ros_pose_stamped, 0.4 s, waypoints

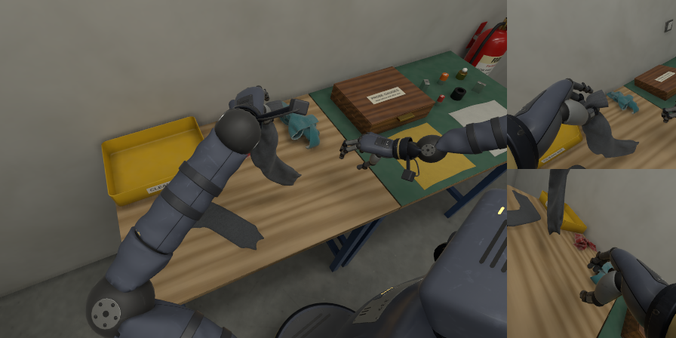R 450 -298 153, 34 16 -93, 84 40 37, 50, tips 15 15 125, 24 79 126, 6 80 125, -10 40 66, -21 39 60. L 544 -28 412, 12 -47 -87, -88 35 -32, 7, tips 23 -48 121, 23 -99 126, 5 -41 123, -10 -42 57, -22 -42 52. Base. Camera 159 264 875, 49 -32 -81, -56 -83 -1
right_pose: {position: {x: 0.4505, y: -0.2975, z: 0.1527}, orientation: {x: 0.525, y: 0.829, z: 0.161, w: 0.101}}
right_gripper: {position: 0.0497}
right_thumb: {thumb_x: 0.0148, thumb_y: 0.0146, thumb_z: 0.1246}
right_index: {index_x: 0.0237, index_y: 0.0791, index_z: 0.1256}
right_middle: {middle_x: 0.0063, middle_y: 0.0795, middle_z: 0.1253}
right_ring: {ring_x: -0.0097, ring_y: 0.0402, ring_z: 0.0664}
right_little: {little_x: -0.0209, little_y: 0.0391, little_z: 0.0596}
left_pose: {position: {x: 0.5440, y: -0.0277, z: 0.4124}, orientation: {x: 0.517, y: -0.818, z: 0.241, w: 0.077}}
left_gripper: {position: 0.0072}
left_thumb: {thumb_x: 0.0228, thumb_y: -0.0478, thumb_z: 0.1211}
left_index: {index_x: 0.0234, index_y: -0.0988, index_z: 0.1263}
left_middle: {middle_x: 0.0054, middle_y: -0.0412, middle_z: 0.1228}
left_ring: {ring_x: -0.0100, ring_y: -0.0422, ring_z: 0.0571}
left_little: {little_x: -0.0219, little_y: -0.0419, little_z: 0.0518}
base: {forward: 0.0000, left: 0.0000, turn_left: 0.000}

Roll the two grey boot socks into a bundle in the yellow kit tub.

right_pose: {position: {x: 0.4502, y: -0.2975, z: 0.1529}, orientation: {x: 0.525, y: 0.829, z: 0.161, w: 0.101}}
right_gripper: {position: 0.0498}
right_thumb: {thumb_x: 0.0149, thumb_y: 0.0145, thumb_z: 0.1246}
right_index: {index_x: 0.0234, index_y: 0.0792, index_z: 0.1256}
right_middle: {middle_x: 0.0063, middle_y: 0.0791, middle_z: 0.1253}
right_ring: {ring_x: -0.0098, ring_y: 0.0410, ring_z: 0.0659}
right_little: {little_x: -0.0213, little_y: 0.0384, little_z: 0.0595}
left_pose: {position: {x: 0.5440, y: -0.0276, z: 0.4125}, orientation: {x: 0.517, y: -0.818, z: 0.241, w: 0.077}}
left_gripper: {position: 0.0119}
left_thumb: {thumb_x: 0.0161, thumb_y: -0.0440, thumb_z: 0.1219}
left_index: {index_x: 0.0233, index_y: -0.0985, index_z: 0.1262}
left_middle: {middle_x: 0.0057, middle_y: -0.0434, middle_z: 0.1240}
left_ring: {ring_x: -0.0100, ring_y: -0.0421, ring_z: 0.0569}
left_little: {little_x: -0.0211, little_y: -0.0419, little_z: 0.0510}
